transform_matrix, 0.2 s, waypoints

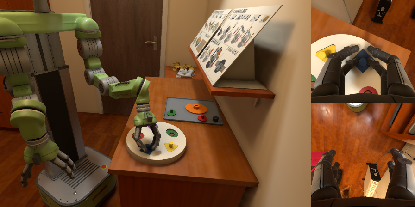R 417 -323 26, 0 0 -100, 70 71 0, 126, tips 18 -74 147, 18 74 147, -18 74 147, -18 -74 147. L 645 -34 53, 38 -32 -87, -65 -76 0, 18, tips 18 17 146, 18 -17 146, -18 -15 146, -18 15 146. Base. Camera 946 -510 551, -44 77 -46, 86 51 3
right matrix: -0.712 0.702 0.002 0.417 0.702 0.712 0.000 -0.323 -0.001 0.001 -1.000 0.026; gripper: 0.126; thumb: 0.018 -0.074 0.147; index: 0.018 0.074 0.147; middle: -0.018 0.074 0.147; ring: -0.018 -0.074 0.147
left matrix: 0.656 -0.652 0.380 0.645 -0.566 -0.759 -0.324 -0.034 0.499 -0.003 -0.866 0.053; gripper: 0.018; thumb: 0.018 0.017 0.146; index: 0.018 -0.017 0.146; middle: -0.018 -0.015 0.146; ring: -0.018 0.015 0.146
base: 0.000 0.000 0.000

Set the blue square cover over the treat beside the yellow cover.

right matrix: -0.712 0.702 0.002 0.417 0.702 0.712 0.000 -0.322 -0.001 0.001 -1.000 0.026
left matrix: 0.657 -0.652 0.380 0.645 -0.565 -0.759 -0.324 -0.034 0.499 -0.002 -0.866 0.053; gripper: 0.033; thumb: 0.018 0.024 0.146; index: 0.018 -0.024 0.146; middle: -0.018 -0.025 0.146; ring: -0.018 0.025 0.146
